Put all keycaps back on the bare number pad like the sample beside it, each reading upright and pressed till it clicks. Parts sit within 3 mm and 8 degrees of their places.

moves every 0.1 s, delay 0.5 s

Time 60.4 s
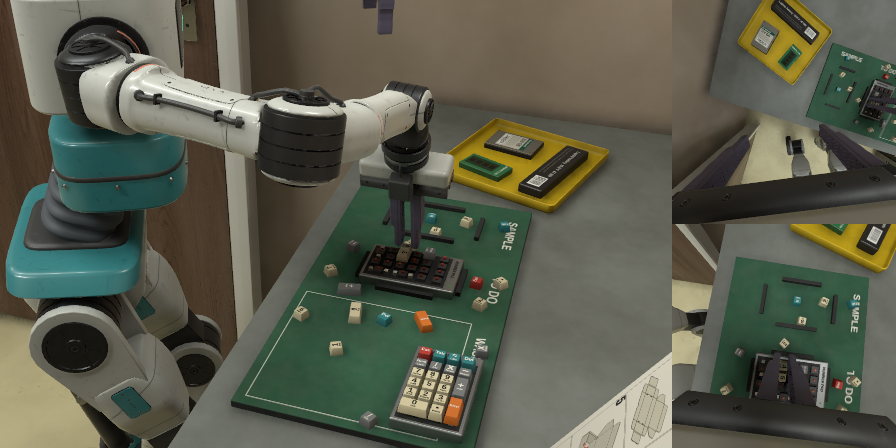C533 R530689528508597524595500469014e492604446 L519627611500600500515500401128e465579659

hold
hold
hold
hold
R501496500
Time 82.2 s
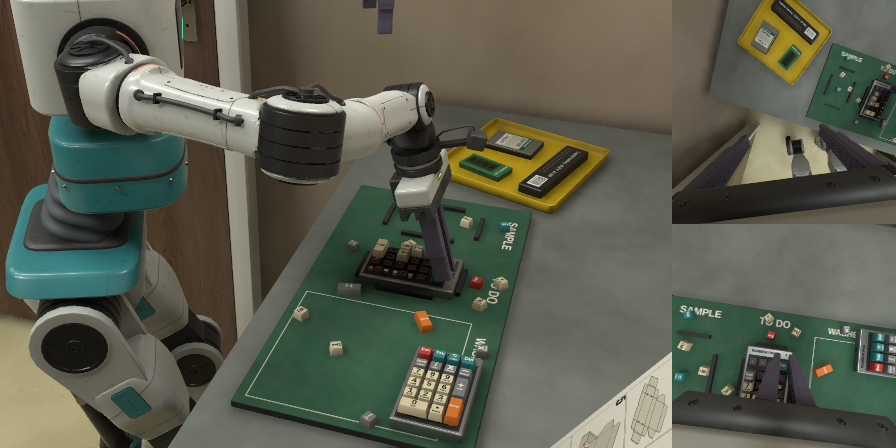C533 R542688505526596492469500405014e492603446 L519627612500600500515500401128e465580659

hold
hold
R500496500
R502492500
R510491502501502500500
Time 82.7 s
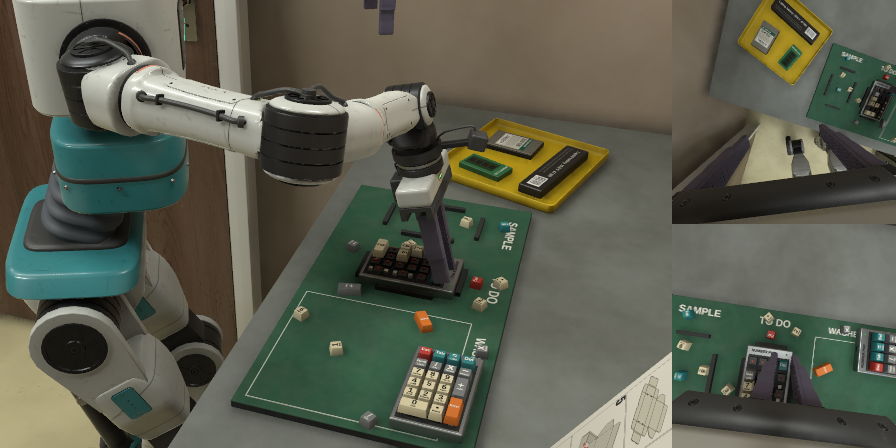C533 R542689505525597492469500405024e492604446 L520627612500600500515500401128e465580659

R520493505500504500500
R530499507500506500500
R535505508500507500500e515503525
R526511505500505500500e512505521
R513515503500503500500e507506513
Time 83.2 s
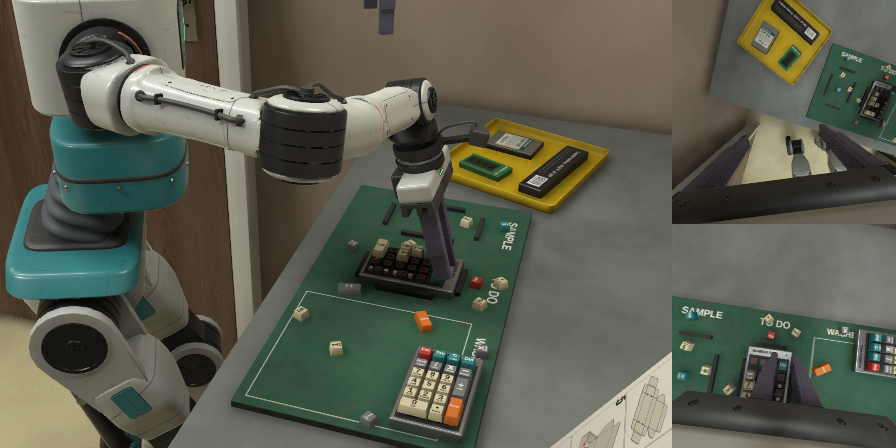C533 R544686506525597492468500405024e492603447 L520627611500600500515500401128e465580659

R504511501
R501505500500501499500
hold
hold
hold
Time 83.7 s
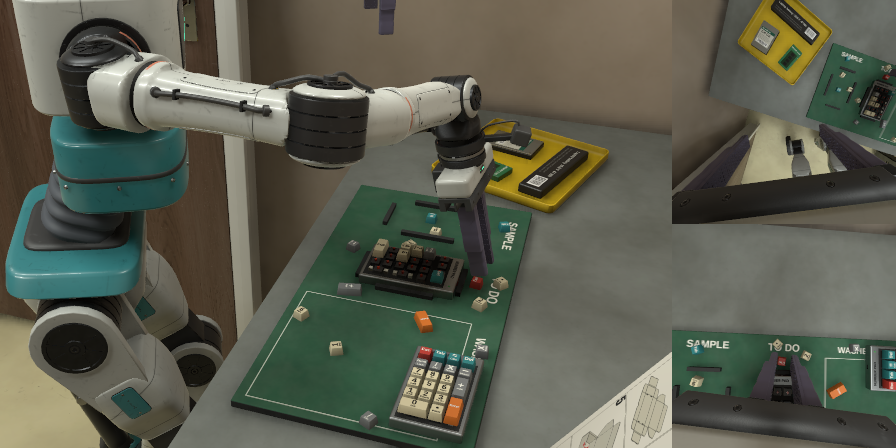C533 R557689509523597490459500409024e499605457 L520628612500600500515500401128e465580659

R500506499
R500511499500500500484
hold
R501502500
hold
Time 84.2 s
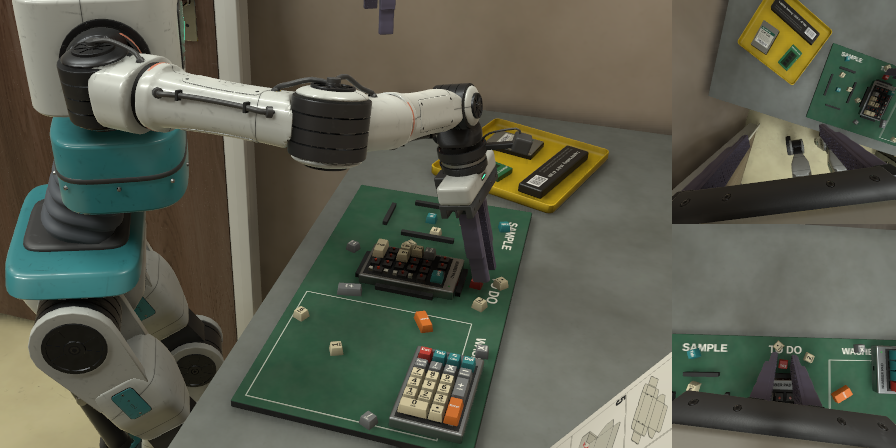C533 R557691509524597489458500409024e499605457 L520627612500600500515500401128e465580659

hold
hold
hold
hold
R500494500
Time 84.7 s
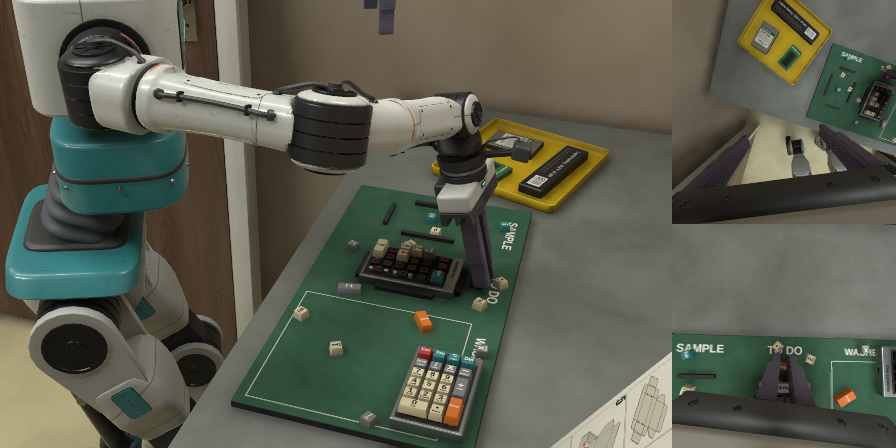C533 R558694508524597489458500409014e499607458 L520627612500600500515500401128e465580659

R500488500500499500500
R500489501500492500500
R500493502500482500500
R500493503500470500500
R499492505500461500500
R498492506500457500500
R496492507500456500500
R494493508500455501500e494498491
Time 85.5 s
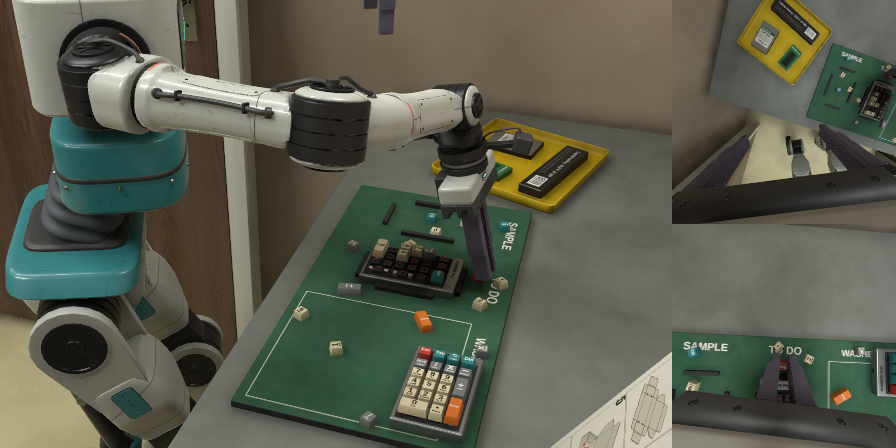C533 R557690509524597491466500406014e498605456 L520627612500600500515500401128e465580659

R493494508500455501500e496500494
R492495508500455500500e498502497
R490497508500455500500
R490497508500455500500
R489498507500455500500
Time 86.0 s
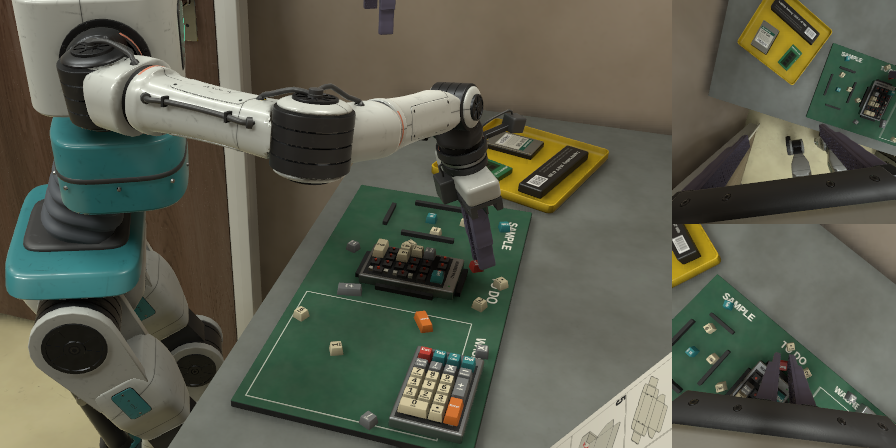C533 R556686512524597510540500408014e493604448 L520628611500600500515500401128e465580659

R489500507500455500500
R489500506500455500500
R489500506500455500500
R489501505500455500500e510501518
R489500504500455500500
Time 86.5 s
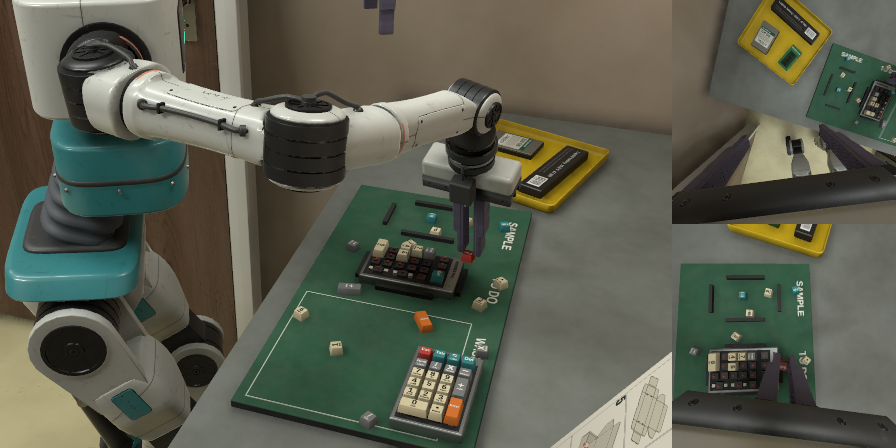C533 R551683516508597524595500469014e493607448 L520627612500600500515500401128e465580659

R489500503500456500500
R491501503500458499500
R492500502500462499500
R494500501499471500500
R496500501499481500500
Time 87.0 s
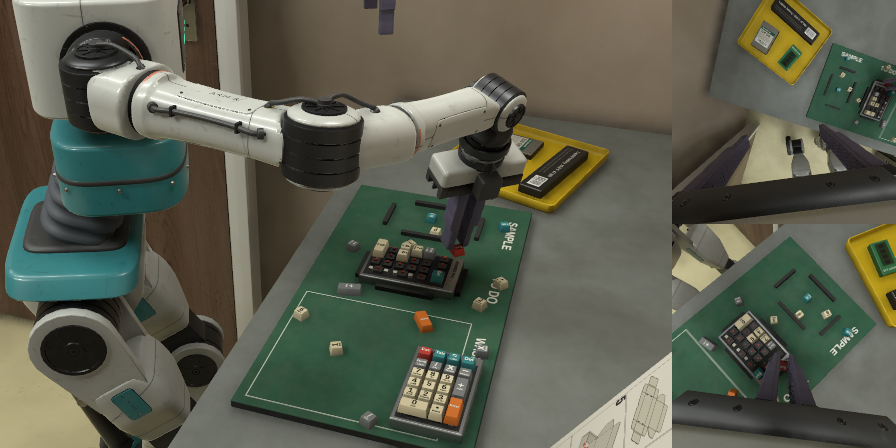C533 R545683520486597522586500551014e499608457 L520627611500600500515500401128e465580659

R498502501500491500500
R500503500
R501503500
R500502500500500500500
R500501500
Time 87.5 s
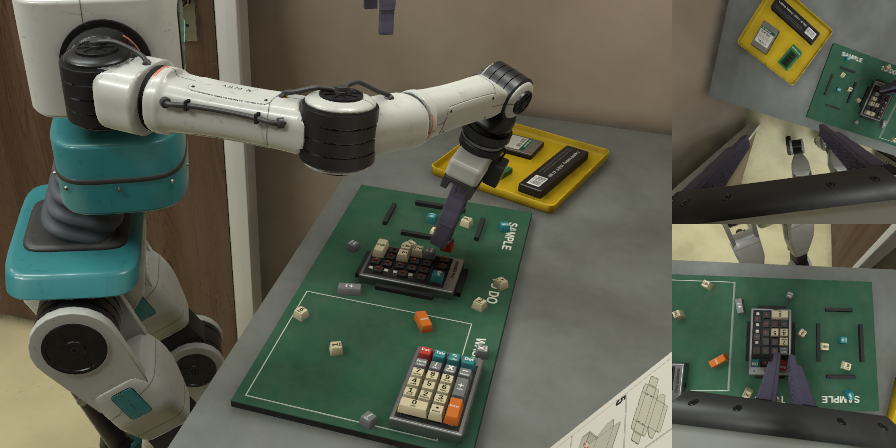C533 R541683521476597509536501593014e502609465 L520628612500600500515500401128e465580659

hold
hold
hold
R500505500
R500509500
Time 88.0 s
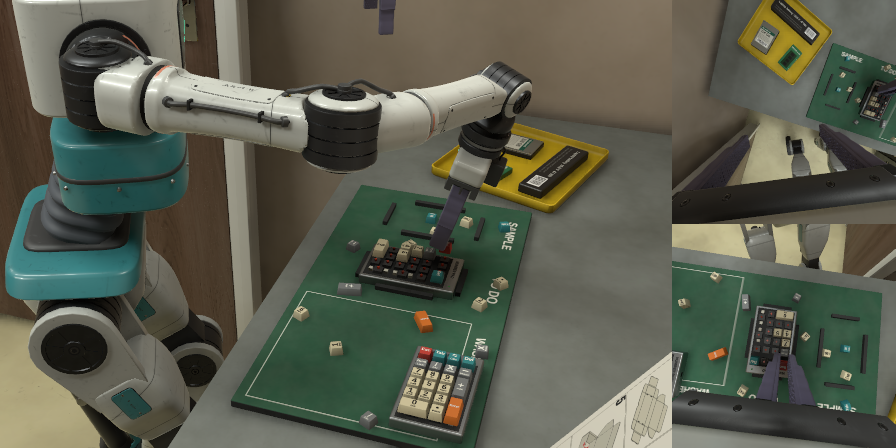C533 R541684521475597508531500595014e502610465 L520627612500600500515500401128e465580659

R500509500
R500507500
R500507500
R500507500
R500510500
R500513500
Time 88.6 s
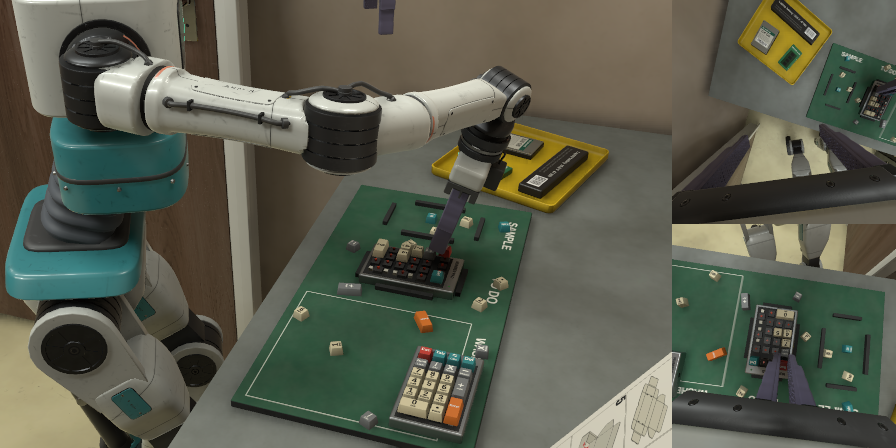C533 R541687521475597508531500595014e502611466 L520627612500600500515500401128e465580659

hold
hold
R500507500
R500502499500500500510
R500501500
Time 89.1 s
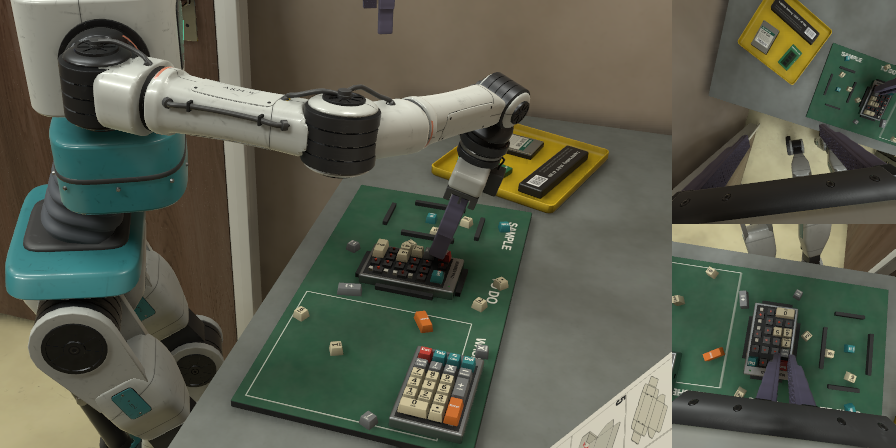C533 R541688521476597508531500595014e502612466 L519627611500600500515500401128e465580659

R500500500
hold
hold
hold
R500496500
R498493500
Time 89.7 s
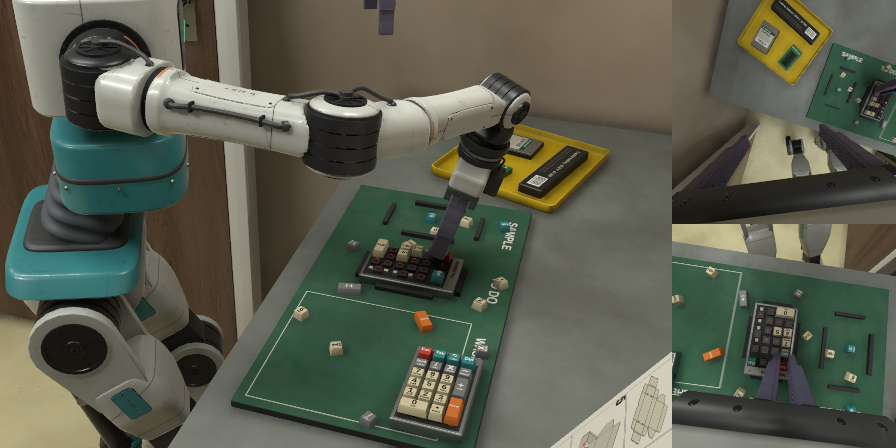C533 R541689521475597508531500595024e502612466 L520628612500600500515500401128e465580659

R490492504500502500500
R481493509500505500500e496492489
R469496514500509500500
R460498517500512500500
R456499519501513500500
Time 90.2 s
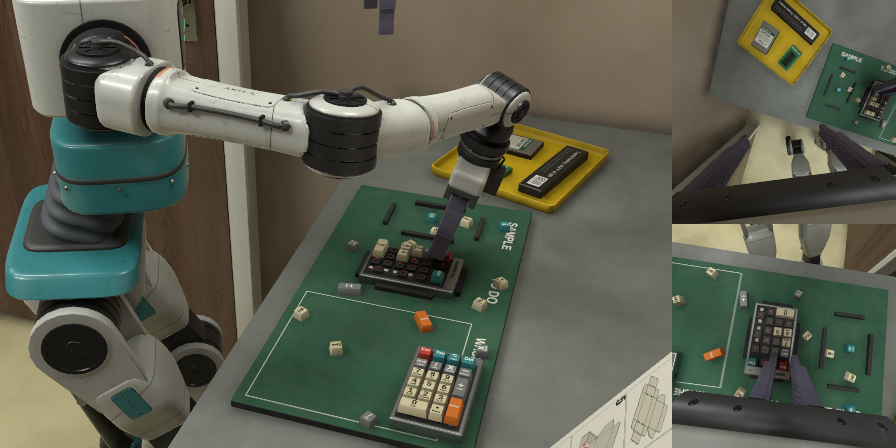C533 R540687521476597508531500595024e502611465 L520627612500600500515500401128e465580659

R457501520501513501500
R459504519500513501500
R462508516500511501500
R473511512500508501500
R486513507500506501500
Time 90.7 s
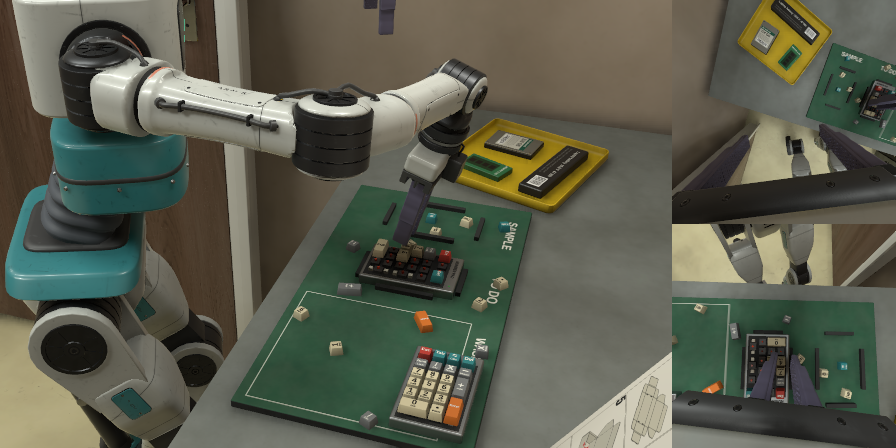C533 R523685529478597512547500588024e499609457 L520627612500600500515500401128e465580659

R494510503
R498505500
hold
hold
hold
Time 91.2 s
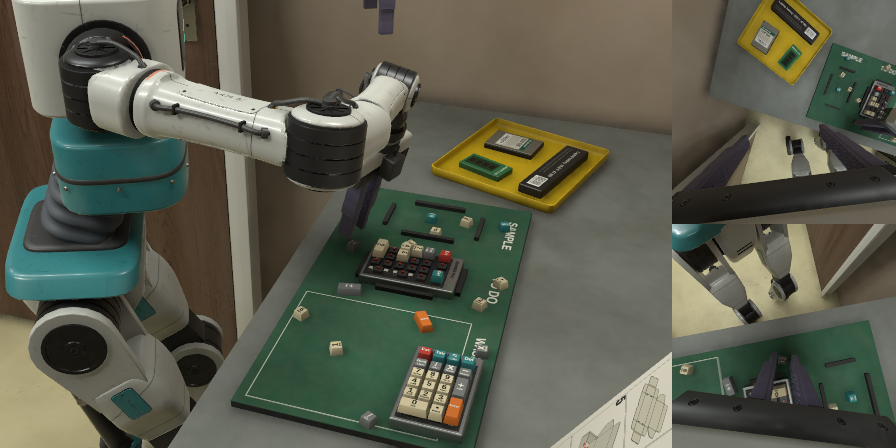C533 R507689536480597515563500578024e498611455 L520627612500600500515500401128e465580659

R500506500
R500511500500500500484
R499508500
R500503500
hold
hold
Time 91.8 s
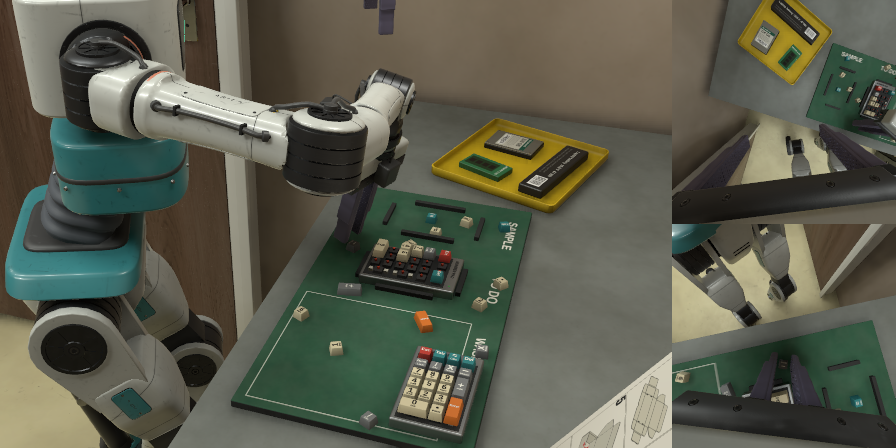C533 R506691536480597516563500578024e498612455 L520627612500600500515500401128e465580659

hold
R500494500e500493499
R501487499500499500500
R506481494500496500500
R513478485500493500500
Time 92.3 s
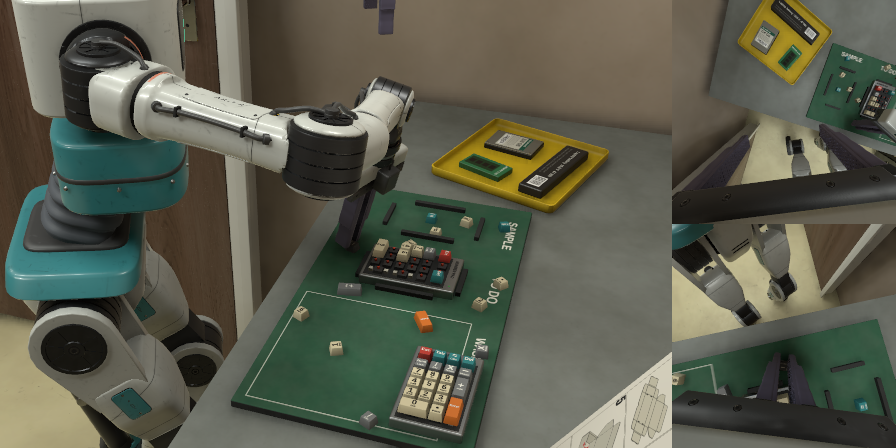C533 R506693536480597516563501578014e498613455 L520627612500600500515500401128e465580659

R527482471500488500500
R537490460500484500500
R541496456500483500500
R538499458500485500500
R530500467499489500500
